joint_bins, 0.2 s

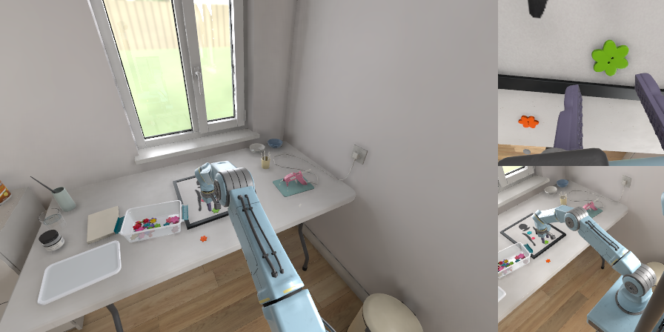R joints 5 67 7 56 -25 67 -35, 741 -23 795, 0 1 -100, 30 -95 -1, 45. Torso joints 496. Base. Camera 20 144 1504, 74 -38 -55, -46 -89 0

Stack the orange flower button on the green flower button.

124 109 130 166 132 105 138 159 128 128 128 128
